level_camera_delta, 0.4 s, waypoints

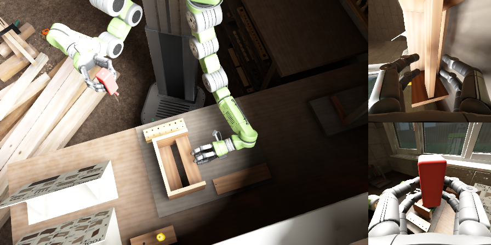R -292 887 528, 72 16 -67, -68 0 -73, 35, tips 18 -22 144, 18 29 147, -18 29 147, -18 -22 144. L 30 1293 356, -92 26 -30, 25 96 8, 46, tips 18 33 146, 18 -29 146, -18 -28 146, -18 32 146. Base. Camera 2208, -2 92 38, 100 2 0

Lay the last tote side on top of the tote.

R500500500500500500485t500537479i501445467m501446468r501549466 L545491494526479477544t500520500i500476501m500475501r500521500 B500500500
